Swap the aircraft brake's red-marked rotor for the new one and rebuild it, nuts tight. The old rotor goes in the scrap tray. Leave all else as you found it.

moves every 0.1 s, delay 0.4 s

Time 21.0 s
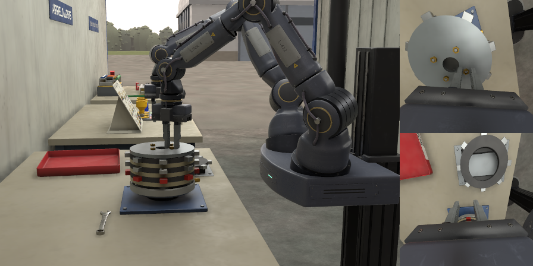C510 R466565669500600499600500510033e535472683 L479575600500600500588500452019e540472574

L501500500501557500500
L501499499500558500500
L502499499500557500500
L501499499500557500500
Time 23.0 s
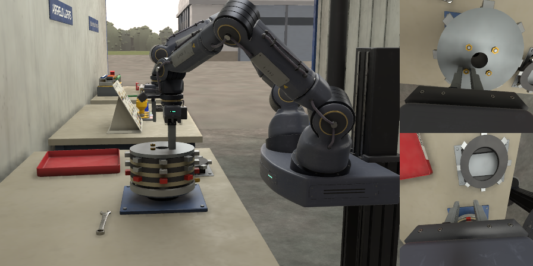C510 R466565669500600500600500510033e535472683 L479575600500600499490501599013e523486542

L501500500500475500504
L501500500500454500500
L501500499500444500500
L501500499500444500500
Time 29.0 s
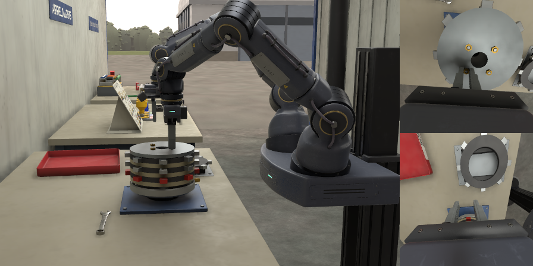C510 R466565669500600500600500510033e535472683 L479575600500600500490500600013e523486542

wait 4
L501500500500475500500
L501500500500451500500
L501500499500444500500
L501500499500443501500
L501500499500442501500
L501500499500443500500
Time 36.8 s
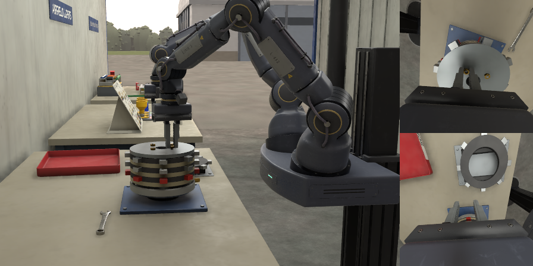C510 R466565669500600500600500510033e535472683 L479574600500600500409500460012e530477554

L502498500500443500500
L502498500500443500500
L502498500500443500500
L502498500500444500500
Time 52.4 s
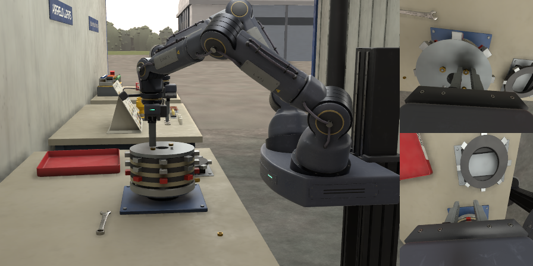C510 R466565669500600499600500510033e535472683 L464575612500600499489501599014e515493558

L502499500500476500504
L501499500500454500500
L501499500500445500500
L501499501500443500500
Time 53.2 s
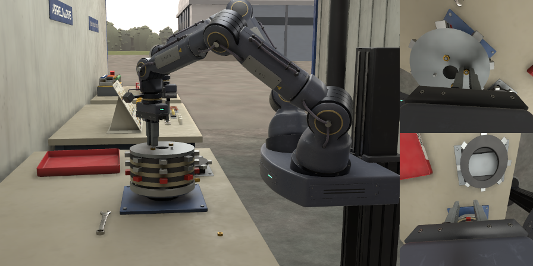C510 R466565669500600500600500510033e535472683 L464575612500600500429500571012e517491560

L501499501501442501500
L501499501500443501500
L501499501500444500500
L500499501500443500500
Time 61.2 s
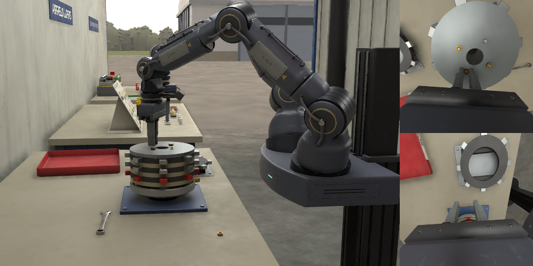C510 R466565669500600500600500510033e535472683 L464575612500600500484500401012e525484574

L501499499500442500500
L501499499500443500500
L501499499500444500500
L501499499500443500500
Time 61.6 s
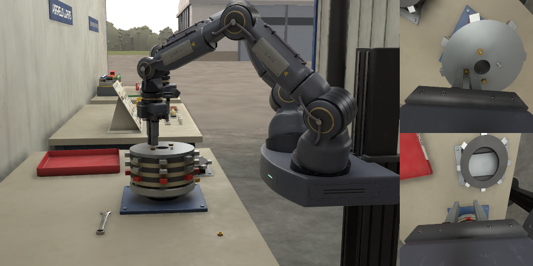C510 R466565669500600500600500510033e535472683 L464575612500600500565500424012e528484581

L501499499500443500500
L501499499500447500510
L501499499499468500507
L501499499499489501500
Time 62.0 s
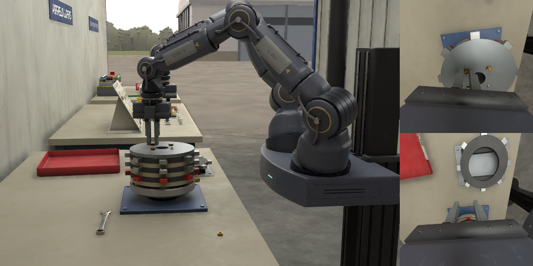C510 R466565669500600500600500510033e535472683 L464575612500600500600500500012e532484587

L501499499500498501500
hold
hold
L502500499500504500500e500502502
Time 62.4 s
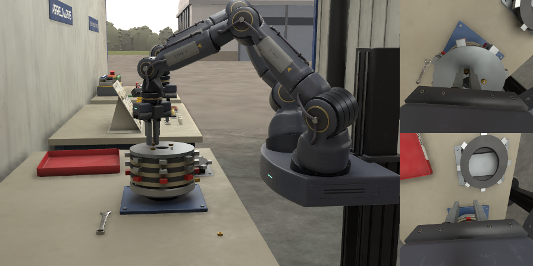C510 R466565669500600500600500510033e535472683 L464575612500600500581500558012e534486593

L502500499500524500500
L501499499500546500500
L500499498500556500500
L501499499500556500500
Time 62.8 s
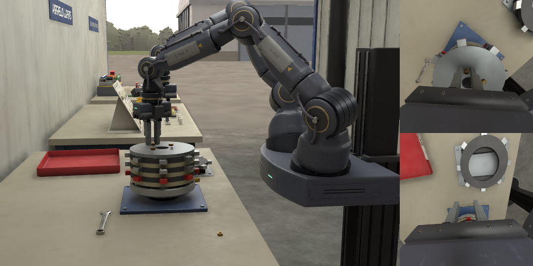C510 R466565669500600500600500510033e535472683 L464575612500600500581500558019e534485593

L502499499500557500500
L502499499500558500500
L501500499500557500500
L500499499500557500500
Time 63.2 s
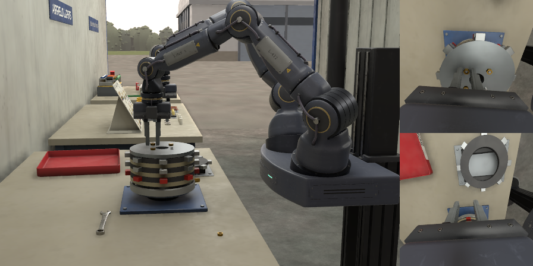C510 R466565669500600499600500510033e535472683 L464575612500600500600500495019e532484589

L501499499500556500500
L502499500500557500500
L501499499500557500500
L501499499500557500500
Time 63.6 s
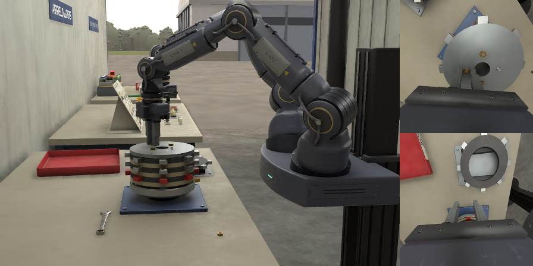C510 R466565669500600499600500510033e535472683 L464575612500600500559500419019e529484582

L501499499500556500500
L502500499500557500500
L501500499500557500500
L501499499500556500500
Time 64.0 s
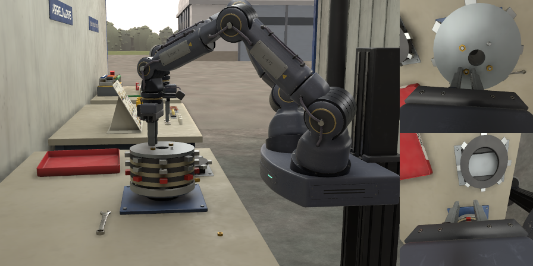C510 R466565669500600499600500510033e535472683 L464575612500600500476500403019e526484575

L501499499500557500500
L502499499500558500500
L502500499500557500500
L501500499500556500500
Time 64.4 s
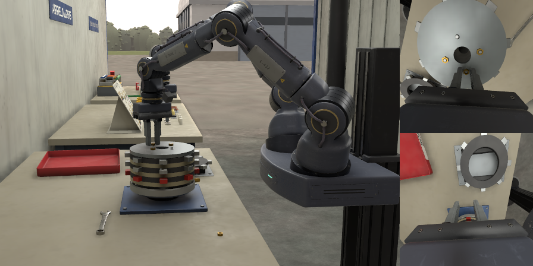C510 R466565669500600499600500510033e535472683 L464575612500600500411500455019e523486569

L501499499500558500500
L501499499500557500500
L501500500500558500500
L501500500500554500490
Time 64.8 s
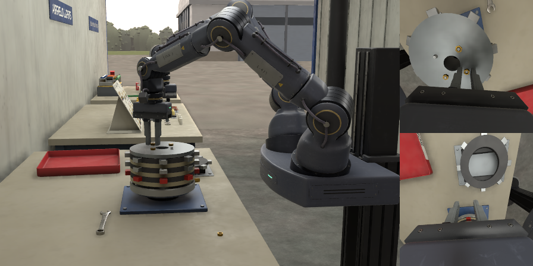C510 R466565669500600499600500510033e535472683 L464575612500600500408500540019e519489563

L501499499500533500500
L501499499500511501500
hold
hold
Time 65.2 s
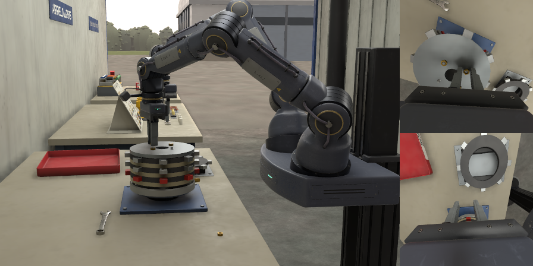C510 R466565669500600499600500510033e535472683 L464575612500600500471501596019e516492559

hold
hold
L501499499500499500495
hold
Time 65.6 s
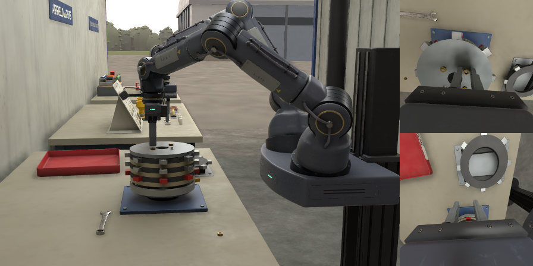C510 R466565669500600499600500510033e535472683 L464575612499600499490500600019e516493557

L501499499500500500504
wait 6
L501499499501476500500
L501499499501452500500
L501499499500444500500
L501499499499443500500
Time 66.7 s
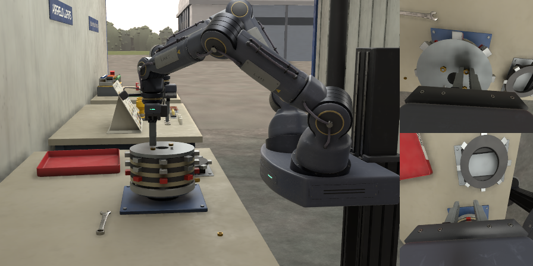C510 R466565669500600499600500510033e535472683 L464575612500600499490501599012e516493557

L501499499500443500500
L501499499500443500500
L501499499500443500500
L501499499500443500500
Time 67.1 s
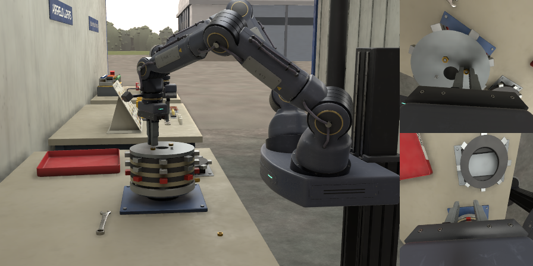C510 R466565669500600500600500510033e535472683 L464575612500600500437500578012e517491560

L501499499500444500500
L501499499500442500500
L501499499499443500500
L501499499499442500500
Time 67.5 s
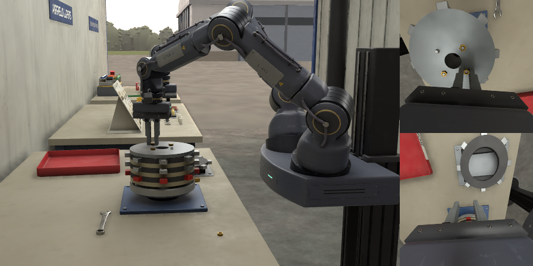C510 R466565669500600500600500510033e535472683 L464575612500600500400500501012e520488565

L501499499500442500500
L501499499500443501500
L501499499500442501500
L501499499500444500500
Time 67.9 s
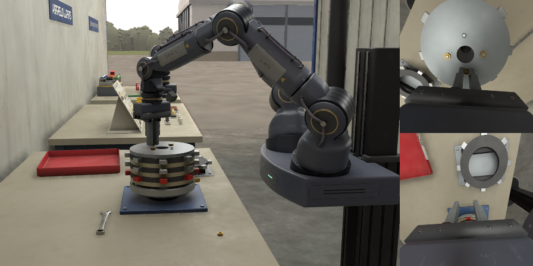C510 R466565669500600500600500510033e535472683 L464575612500600500434500425012e524485571

L501499499500443500500
L501499499500443500500
L501499499500442500500
L501499499500442501500
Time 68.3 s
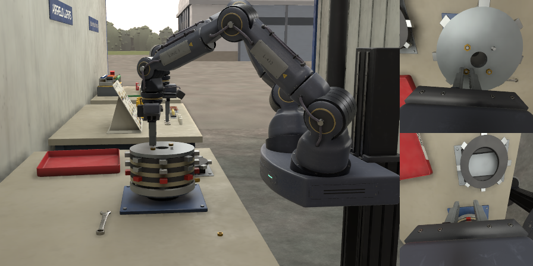C510 R466565669500600500600500510033e535472683 L464575612500600500516500401012e527484577

L501499499500443501500
L501499499500444500500
L501499499500444500500
L501499499500447500510
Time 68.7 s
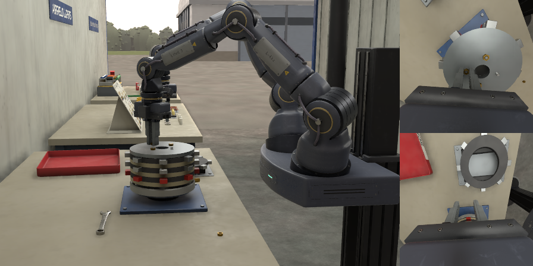C510 R466565669500600500600500510033e535472683 L464575612501600500586500449012e530484584

L501499499500467500507
hold
L501499499499499501500
L501499499499504501500
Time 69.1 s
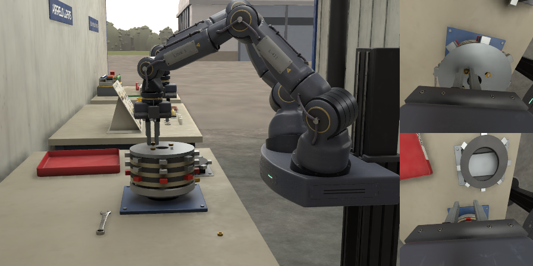C510 R466565669500600500600500510033e535472683 L464575612500600500595500533012e533485591

L502499499500524500500
L502499499500546500500e494498489
L501499499500555500500
L501500499500556500500
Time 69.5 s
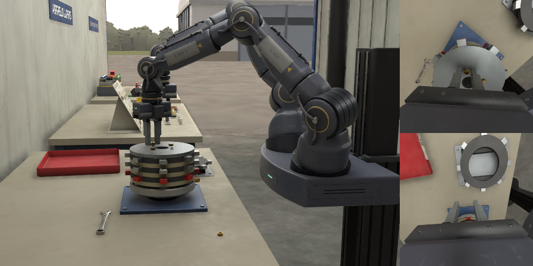C510 R466565669500600500600500510033e535472683 L464575612500600500581500559022e534485593

L501499499500557500500
L501499499500557500500
L501499499500558500500
L501499499500558500500
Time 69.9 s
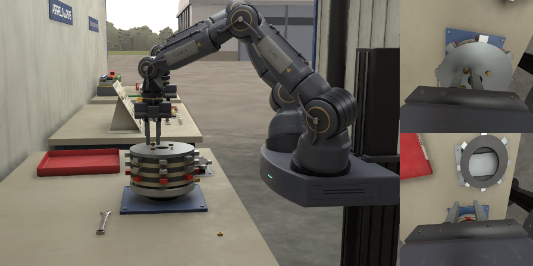C510 R466565669500600499600500510033e535472683 L464575612500600500600500505019e533484589

L501499499500557499500
L501499499500557499500
L501500499500558500500
L502500499500557500500
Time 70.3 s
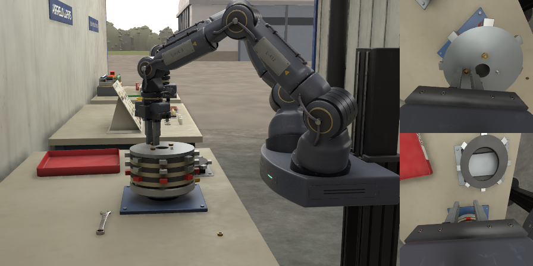C510 R466565669500600499600500510033e535472683 L464574612500600500568500427019e529483582

L502499499500557500500
L501499499500558500500
L501499499500557500500
L501499499500558500500
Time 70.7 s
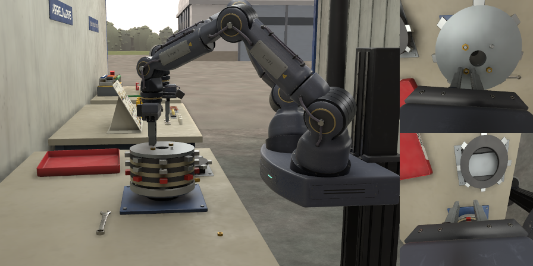C510 R466565669500600499600500510033e535472683 L464575612500600500487500401019e526484575

L502500499500556500500
L502500499500557500500
L501499499500558500500
L501499499500558500500
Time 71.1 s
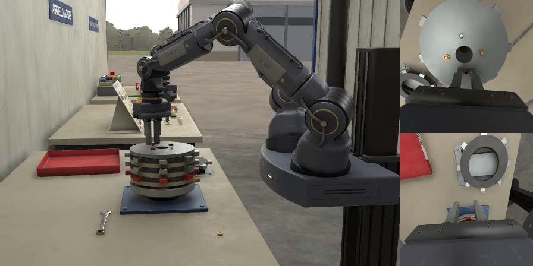C510 R466565669500600499600500510033e535472683 L464574612500600500415500447019e522486569

L501499500500557500500
L501500500500556500500
L501500499500556500500
L501499499500553500490
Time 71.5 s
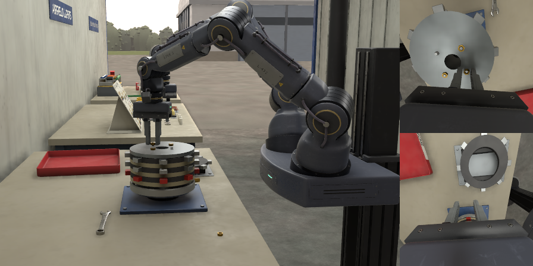C510 R466565669500600499600500510033e535472683 L464574612500600499405500530019e519489563

L501499499500532500500
L501499499500512500500
hold
L501499499501499500495
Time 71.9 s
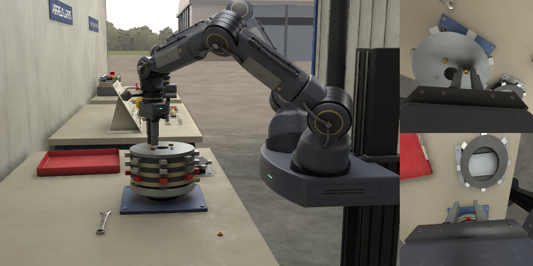C510 R466565669500600499600500510033e535472683 L464575612500600499462500592019e516492559

hold
L501499499500496500504
L502499499500476500500
L502499499500454500500
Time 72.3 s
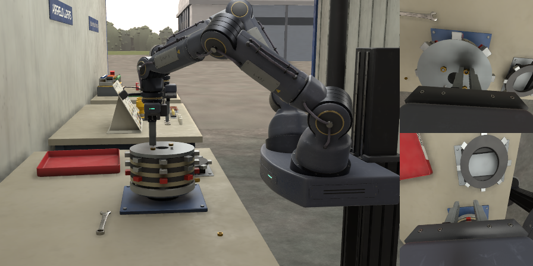C510 R466565669500600499600500510033e535472683 L464574612500600499490501600013e515493557

L502499499500445500500
L501499499500443500500
L501499499500444500500
L501499499500444500500
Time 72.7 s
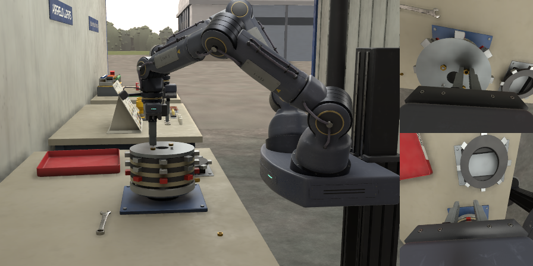C510 R466565669500600500600500510033e535472683 L464574612500600500474500597012e516492558

L501499499500443500500
L501499499500442500500
L501499499500443500500
L501499499500443500500
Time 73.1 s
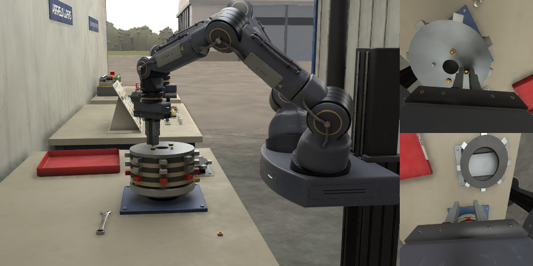C510 R466565669500600500600500510033e535472683 L464574612500600500410500544012e519489562

L501499499500444500500
L501499499500442500500
L501499499500442500500
L501498499500443500500
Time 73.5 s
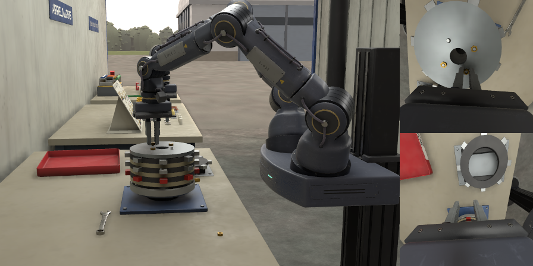C510 R466565669500600500600500510033e535472683 L464574612500600500409500459012e522486568

L501498499500442500500
L501498499500443500500
L501498499500444500500
L501498499500442500500
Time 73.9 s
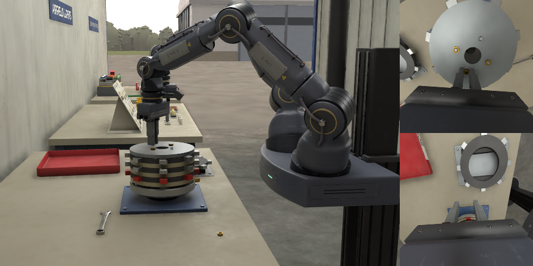C510 R466565669500600500600500510033e535472683 L464574612500600500472500404012e525484574

L501498499500443500500
L501498499500443500500
L501498499500442500500
L501498499500443500500
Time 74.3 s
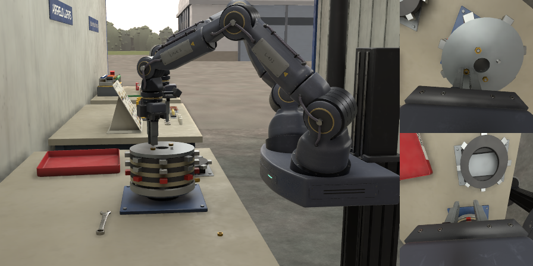C510 R466565669500600500600500510033e535472683 L464574612500600500556500417012e528484580

L502500499499443500500
L502500499499447500500
L501499499500468501500
L501499499500489501500
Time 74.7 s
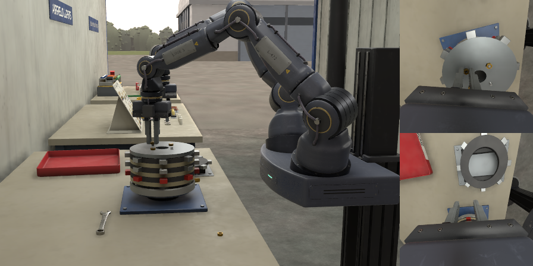C510 R466565669500600500600500510033e535472683 L464574612500600501600500490012e532484587

L501499499500498500500
hold
hold
L502493499
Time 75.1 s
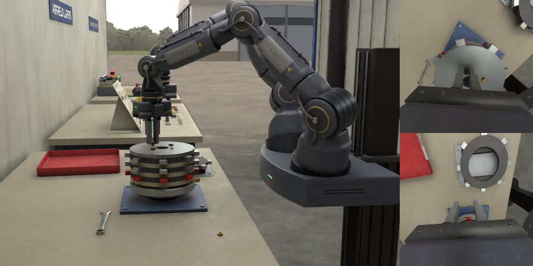C510 R466565669500600499600500510033e535472683 L464574612500600500582500557012e534485593

L503488496500503500500
L512489485500512500500
L521493472500521500500e514479482
L528495463500528500500e517474474
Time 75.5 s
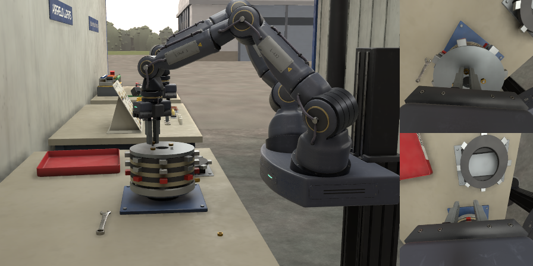C510 R466565669500600499600500510033e535472683 L464574612500600500581500559012e534485593

L531497458500532499500e517474468
L532499457500534499500
L532500457500534500500
L532499457500534500500
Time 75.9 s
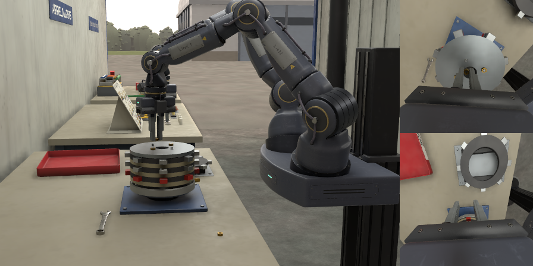C510 R466565669500600499600500510033e535472683 L468570606500600500590500544012e538479588

L532499458500534500500
L531499459500533500500
L531499458499533499500
L531500458499534499500
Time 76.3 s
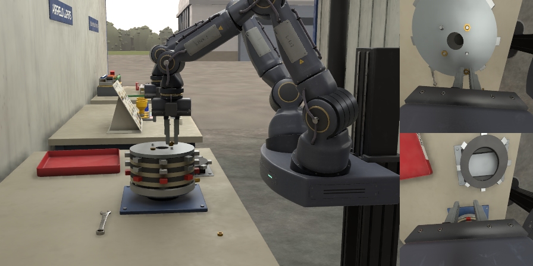C510 R466565669500600499600500510033e535472683 L482570588500600500600500495012e546468572

L532503458500535500500
L530511460500538500500
L528520462499541500500
L522532471499540500500
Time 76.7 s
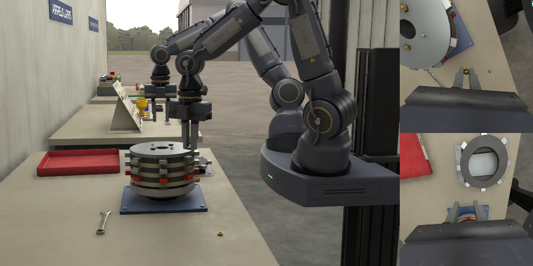C510 R466565669500600499600500510033e535472683 L495569569500600500585500447012e555462555

L515541481500538500500
L509548490500535500500
L504551496500532500500
L501549499500529500500
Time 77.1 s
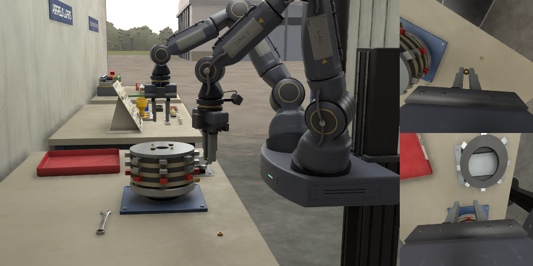C510 R466565669500600500600500510033e535472683 L508575551500600500541500409012e563461540

L501549499500527500500
L501541500500519501500
L501531500500511501500
L501521500
